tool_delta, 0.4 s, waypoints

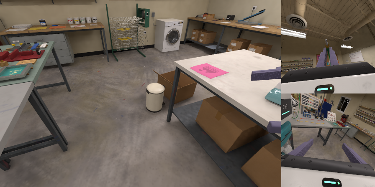R 262 165 208, -87 33 36, 30 -23 93, 128. L -555 -155 -113, 21 -63 75, 96 0 -27, 13. Base. Camera 490, 0 60 80, 100 0 0

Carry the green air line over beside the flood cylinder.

R501500500499500500500 L500499499500500500488 B631514625
